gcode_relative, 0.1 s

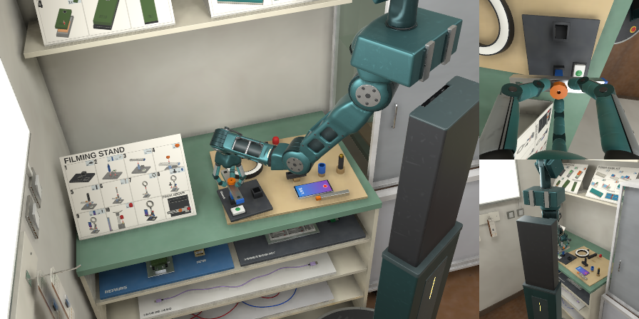R 555 87 130, 0 0 -100, -61 79 1, 35, tips 0 -25 152, 22 13 153, -22 13 153. Base. Camera -513 991 1375, 58 -51 -64, -71 -70 -7

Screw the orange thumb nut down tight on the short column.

G91 G1 X-0.4 Y-0.3 Z0.6 A-0.3 B0.0 C10.8 S35.0
